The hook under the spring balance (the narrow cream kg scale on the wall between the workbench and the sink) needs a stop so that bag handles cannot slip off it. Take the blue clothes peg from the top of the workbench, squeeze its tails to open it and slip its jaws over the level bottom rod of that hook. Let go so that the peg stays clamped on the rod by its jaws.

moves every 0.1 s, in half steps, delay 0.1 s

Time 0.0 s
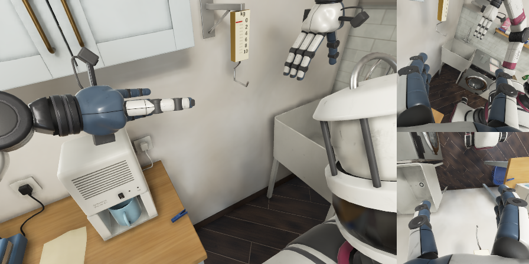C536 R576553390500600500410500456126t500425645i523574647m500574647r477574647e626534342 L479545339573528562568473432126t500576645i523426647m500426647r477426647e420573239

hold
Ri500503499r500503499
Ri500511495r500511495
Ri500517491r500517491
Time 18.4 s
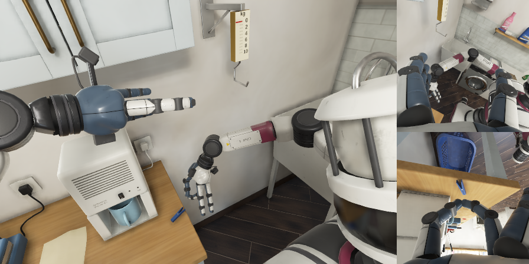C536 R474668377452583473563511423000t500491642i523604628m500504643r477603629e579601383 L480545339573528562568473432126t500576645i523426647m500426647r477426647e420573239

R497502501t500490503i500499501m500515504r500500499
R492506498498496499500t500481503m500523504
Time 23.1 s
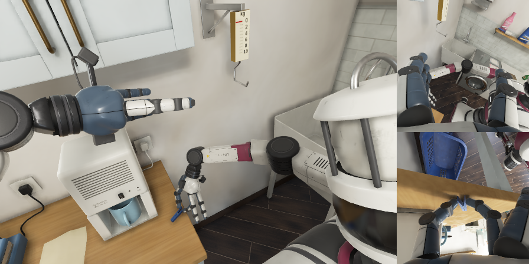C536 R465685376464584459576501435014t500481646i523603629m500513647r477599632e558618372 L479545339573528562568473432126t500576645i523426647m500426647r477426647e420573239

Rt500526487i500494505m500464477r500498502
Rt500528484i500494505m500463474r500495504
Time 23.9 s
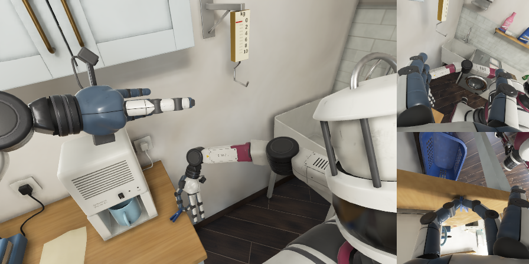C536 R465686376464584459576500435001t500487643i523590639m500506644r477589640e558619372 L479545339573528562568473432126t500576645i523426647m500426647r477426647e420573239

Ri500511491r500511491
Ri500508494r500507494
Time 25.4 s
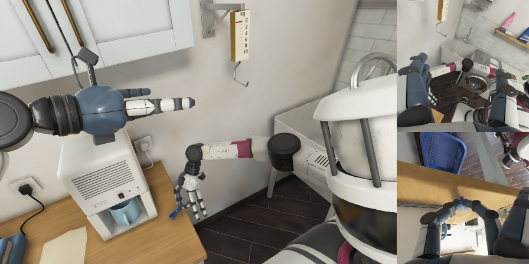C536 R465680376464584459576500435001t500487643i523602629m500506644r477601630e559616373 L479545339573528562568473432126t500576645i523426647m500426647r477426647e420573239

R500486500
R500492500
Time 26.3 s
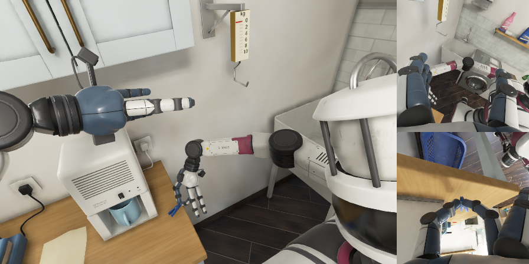C536 R465675376464584459576500435001t500487643i523602629m500506644r477601630e560613374 L479545339573528562568473432126t500576645i523426647m500426647r477426647e420573239

R519444508506498506500
R529428513511496513500
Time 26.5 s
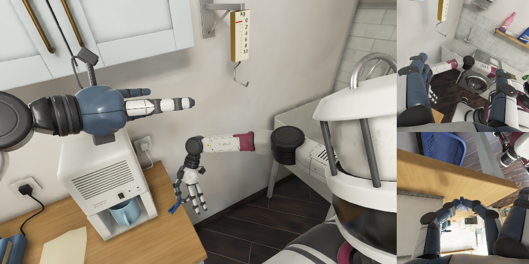C536 R466671376464584459576501435001t500487643i523602630m500506644r477601630e561610375 L479545339573528562568473432126t500576645i523426647m500426647r477426647e420573239

R542416518519494519500
R553410524524492522500
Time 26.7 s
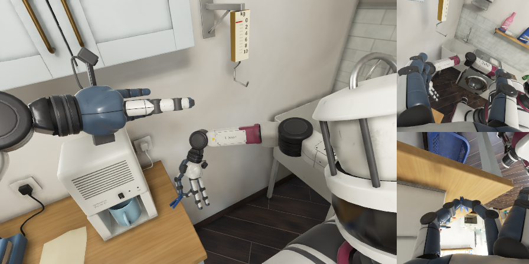C536 R470663378460584463577509436001t500487643i523602630m500506644r477601630e567605378 L479545339573528562568473432126t500576645i523426647m500426647r477426647e420573239

R561408526526492523500
R563410530528492524500
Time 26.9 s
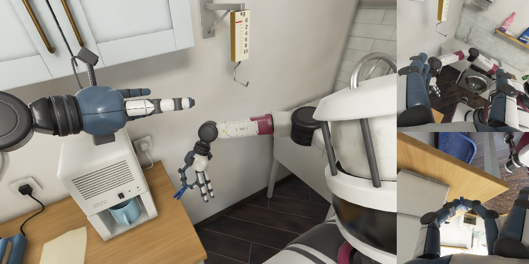C536 R475653381454584470577521440001t500487643i523602630m500506644r477601630e577599382 L479545339573528562568473432126t500576645i523426647m500426647r477426647e420573239

R567412532529492522500
R569414533530492521500
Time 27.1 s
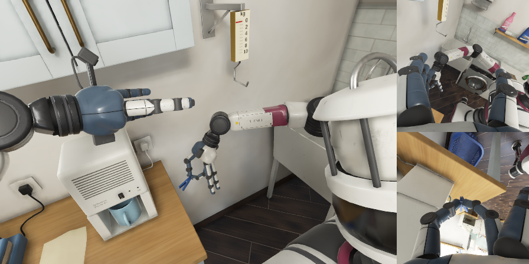C536 R482644384447582478576534445001t500487643i523602630m500506644r477601630e588593385 L479545339573528562568473432126t500576645i523426647m500426647r477426647e420573239

R568418534531492519500
R570420535531492519500
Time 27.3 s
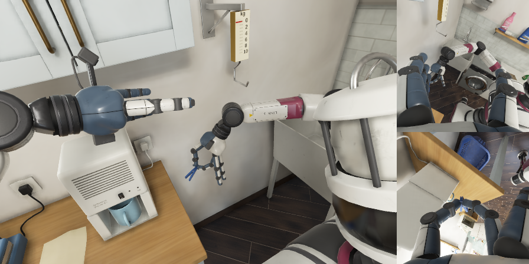C536 R489635387441580486574546451001t500487643i523602630m500506644r477601630e599588385 L479545339573528562568473432126t500576645i523426647m500426647r477426647e420573239

R571422536532494517500
R573422537533494515500
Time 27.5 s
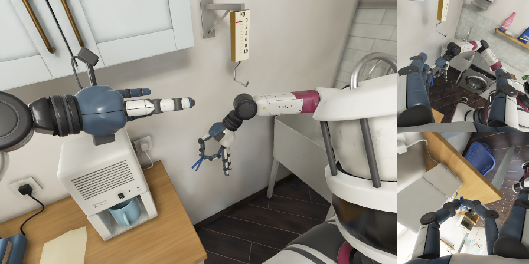C536 R496626392436577493572556459001t500487643i523602630m500506644r477601630e609585385 L479545339573528562568473432126t500576645i523426647m500426647r477426647e420573239

R572422539533494515500
R573424542534494514500
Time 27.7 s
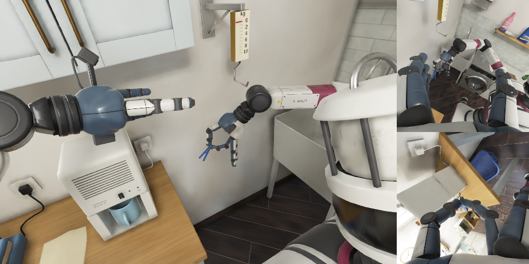C536 R503618396432573501569565468001t500487643i523602630m500506644r477601630e619582383 L479545339573528562568473432126t500576645i523426647m500426647r477426647e420573239

R573426542534496514500
R573428542535496512500
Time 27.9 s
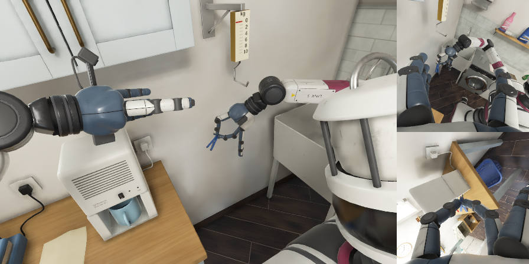C536 R511610400428569508566572478001t500487643i523602630m500506644r477601630e628581381 L479545339573528562568473432126t500576645i523426647m500426647r477426647e420573239

R575428543537498511500
R574430544537498511500
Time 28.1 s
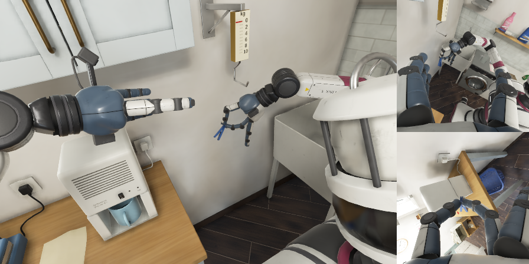C536 R519602405425564516563577488001t500487643i523602630m500506644r477601630e636581378 L479545339573528562568473432126t500576645i523426647m500426647r477426647e420573239

R573430546535498510500
R572430548536500508500
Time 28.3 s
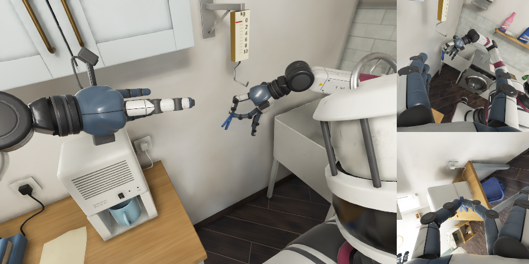C536 R526595410422558524560580499001t500487643i523602630m500506644r477601630e644582375 L479545339573528562568473432126t500576645i523426647m500426647r477426647e420573239

R573432551537502507500
R572432552537502507500
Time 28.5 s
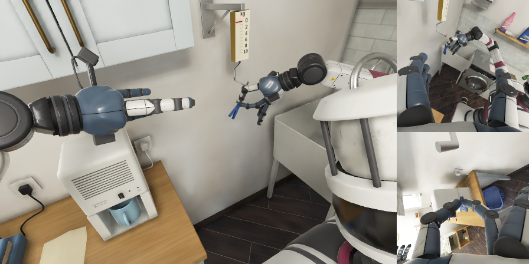C536 R534588415421552531558581510001t500487643i523602630m500506644r477601630e650583372 L479545339573528562568473432126t500576645i523426647m500426647r477426647e420573239

R570434556537502507500
R568436559537502507500
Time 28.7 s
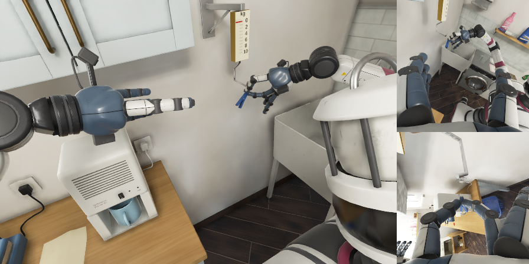C536 R541580421420546538556581520001t500487643i523602630m500506644r477601630e654584370 L479545339573528562568473432126t500576645i523426647m500426647r477426647e420573239

R565436565537504504500
R559440568535506503500
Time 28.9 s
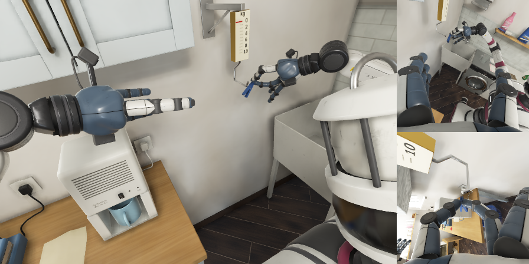C536 R548574427419539544554578531001t500487643i523602630m500506644r477601630e658585368 L479545339573528562568473432126t500576645i523426647m500426647r477426647e420573239

R540458569529506502500
R518478567520504502500
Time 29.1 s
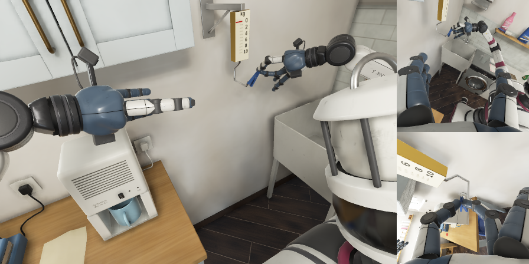C536 R554567434420532550554574539001t500487643i523602630m500506644r477601630e659586367 L479545339573528562568473432126t500576645i523426647m500426647r477426647e420573239

R491500550
R476516528504502502500
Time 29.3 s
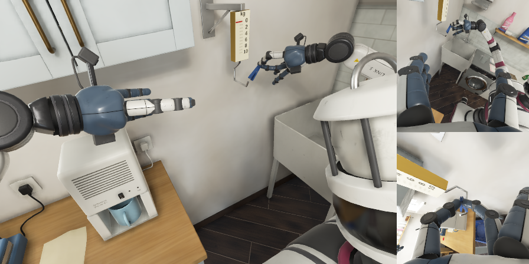C536 R555566441420529552554572543001t500487643i523602630m500506644r477601630e658586367 L480545339573528562568473432126t500576645i523426647m500426647r477426647e420573239

R476520510
R485514503
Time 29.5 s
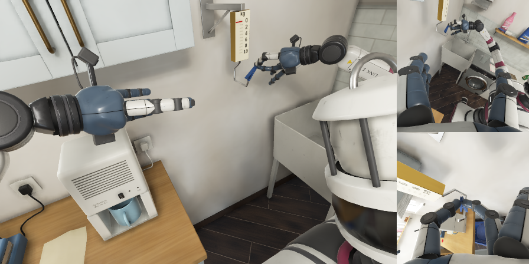C536 R552568443420529553554572543001t500487643i523602630m500506644r477601630e656586369 L479545339573528562568473432126t500576645i523426647m500426647r477426647e420573239

R493508501
hold
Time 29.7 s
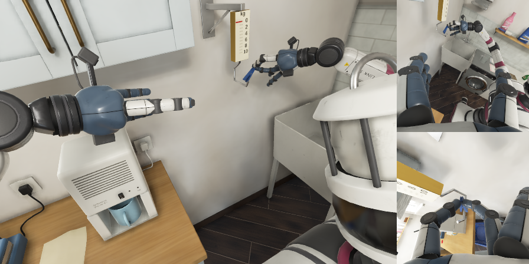C536 R551569443420528553554572543001t500487643i523602630m500506644r477601630e655586369 L479545339573528562568473432126t500576645i523426647m500426647r477426647e420573239

hold
hold
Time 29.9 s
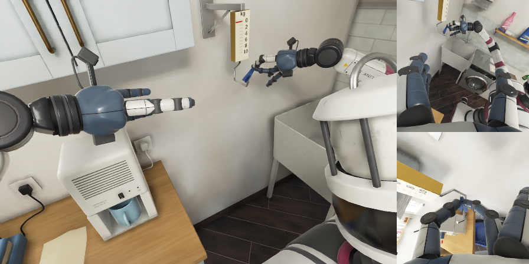C536 R551569443420528553554572543001t500487643i523602630m500506644r477601630e655586370 L479545339573528562568473432126t500576645i523426647m500426647r477426647e420573239

R500500500
R498502499
R495504497
R493508496
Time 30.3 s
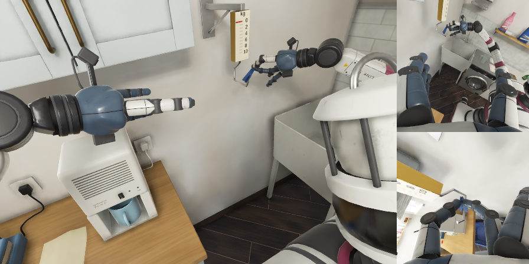C536 R550569443420528553554572543001t500487643i523602630m500506644r477601630e655586370 L479545339573528562568473432126t500576645i523426647m500426647r477426647e420573239

R493508496
R495508497
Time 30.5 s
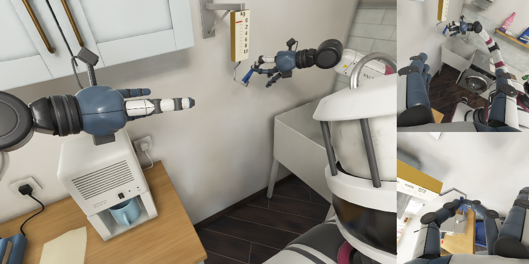C536 R550570443420528553554572543001t500487643i523602630m500506644r477602630e655586370 L479545339573528562568473432126t500576645i523426647m500426647r477426647e420573239

R495508497
R493508496
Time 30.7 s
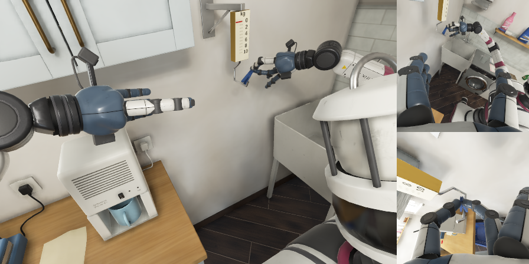C536 R549571443420528553554572543001t500487643i523602630m500506644r477602630e655586370 L479545339573528562568473432126t500576645i523426647m500426647r477426647e420573239

R492506498
hold
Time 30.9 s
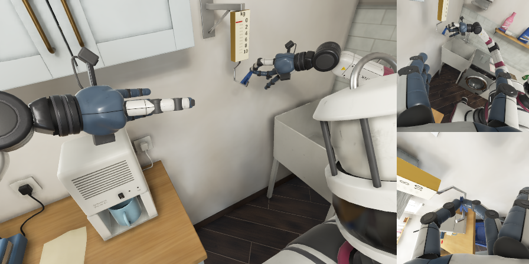C536 R548572442420528553554572543001t500487643i523602630m500506644r477602630e655586370 L479545339573528562568473432126t500576645i523426647m500426647r477426647e420573239

R498502499
hold
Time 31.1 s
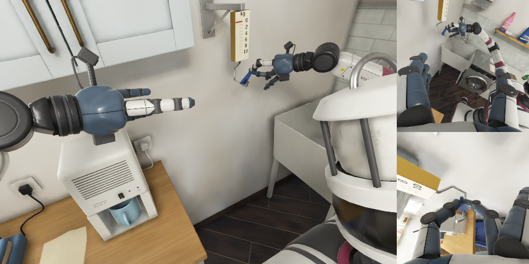C536 R548572442420528553554572543001t500487643i523602630m500506644r477602630e655586370 L479545339573528562568473432126t500576645i523426647m500426647r477426647e420573239

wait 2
R500502500
R496504498
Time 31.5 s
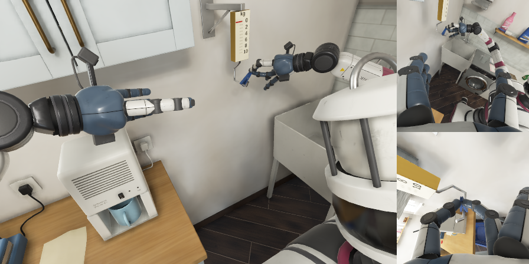C536 R548572442420528553554572543001t500487643i523602630m500506644r477602630e655586370 L479545339573528562568473432126t500576645i523426647m500426647r477426647e420573239

R496506498
hold
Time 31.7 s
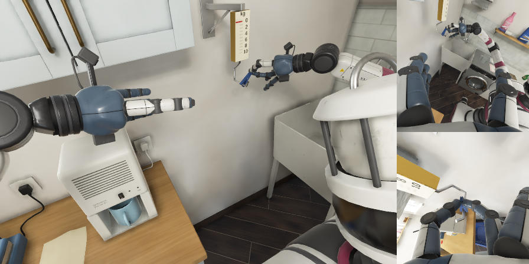C536 R547573442420528553554572543001t500487643i523602630m500506644r477602630e655586370 L479545339573528562568473432126t500576645i523426647m500426647r477426647e420573239

hold
hold
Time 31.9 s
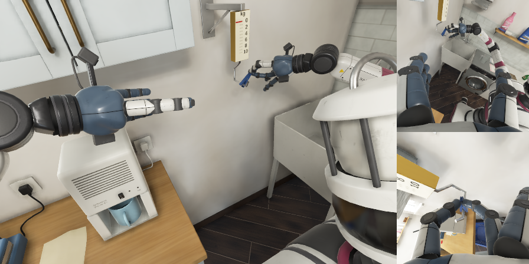C536 R547573442420528553554572543001t500487643i523602630m500506644r477602630e655586370 L479545339573528562568473432126t500576645i523426647m500426647r477426647e420573239

Rt500513495m500482491r500502498
Rt500501500i500501500m500499500r500501500
Rt500499500m500501500
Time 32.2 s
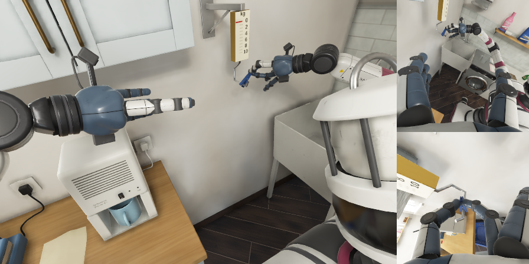C536 R547573442420528553554572543002t500487643i523602630m500506644r477602630e655586370 L479545339573528562568473432126t500576645i523426647m500426647r477426647e420573239

Rt500498499m500502499
Rt500497499i500499501m500502499r500499501
